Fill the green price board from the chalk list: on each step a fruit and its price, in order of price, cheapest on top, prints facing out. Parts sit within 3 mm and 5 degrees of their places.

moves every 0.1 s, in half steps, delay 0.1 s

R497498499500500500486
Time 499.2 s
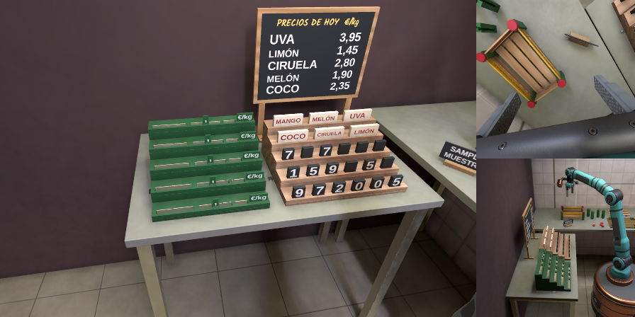C534 R691552435500600500403500524110

R485502502500504500500
R466510505500510500474
R436524513500520500500
R409538521500530500486
R389550527500538500500
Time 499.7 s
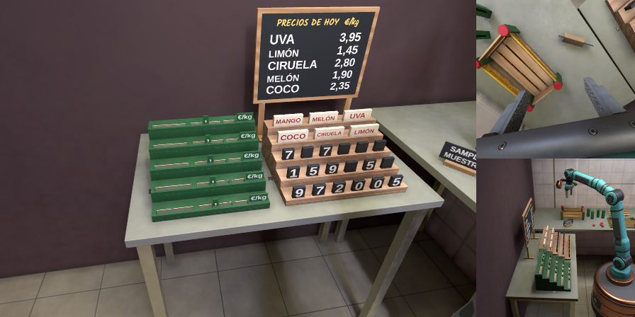C534 R686555436500600500405500530082

R380554528502542499486
R380558528502542499500
R380558528500540500486
R381558530500540500500
R381556530500540500486
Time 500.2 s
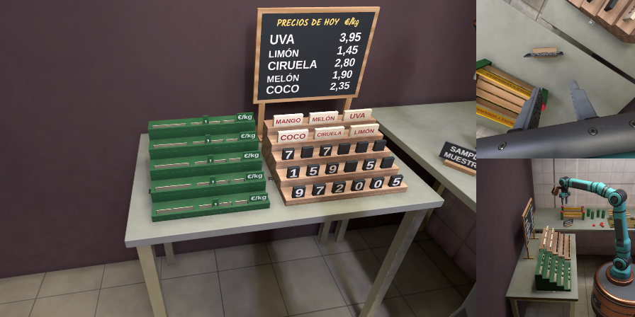C534 R660568443500600500419500558040

R380556528500542500500
R380556528501542502500
R380556528501542502500
R380556528503540501500
R380556528502540499500
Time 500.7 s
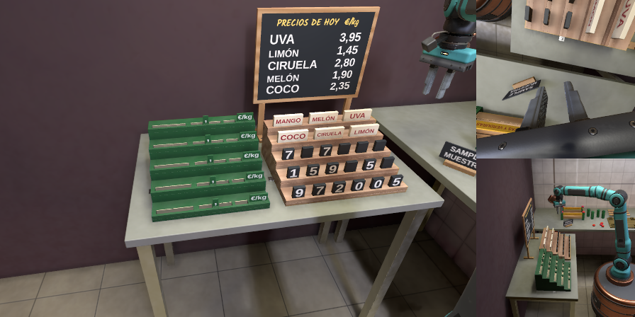C534 R633581450500600500442501581026

R382556527500542500500
R385554528501540502500
R391552526501538502500
R409542521501532502500
R433530515500524500500
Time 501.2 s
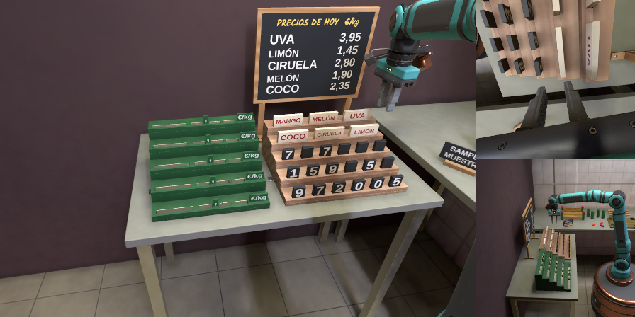C534 R605596457501600500473500596026

R461516508
R483506503501506502500
hold
hold
hold
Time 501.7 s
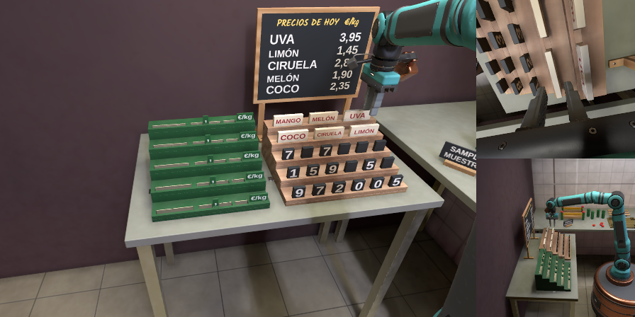C534 R598599459500600500482500598026

hold
hold
R501496497
R501494497
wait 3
R498514497
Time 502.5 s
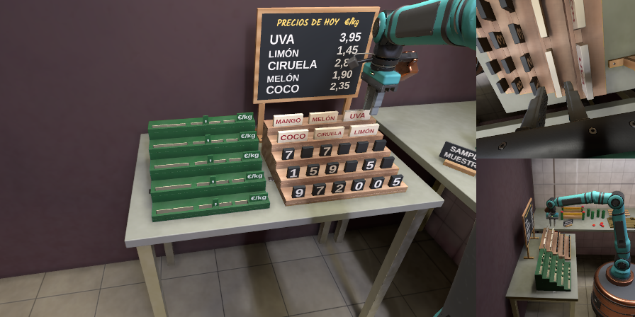C534 R598599459500600500481500598026

R497534495
R494564494
R495580496
R497574495
R499552498
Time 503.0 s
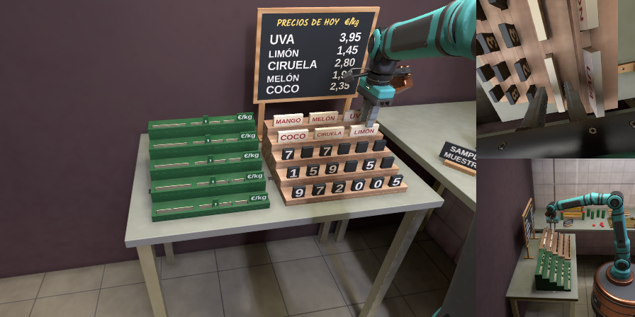C534 R597611458500600500481500598026

R501526497
hold
hold
hold
R499498498500500500474
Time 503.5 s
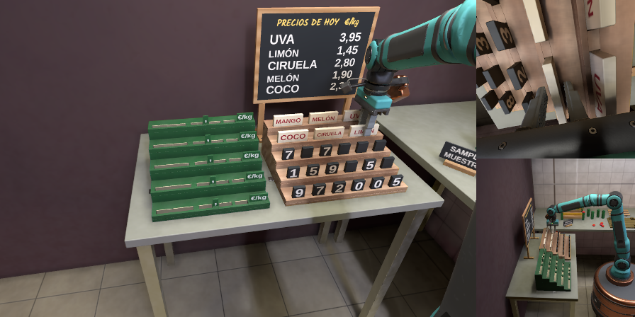C534 R597616458500600500481500598026

hold
hold
hold
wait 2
R501482497
R501464497
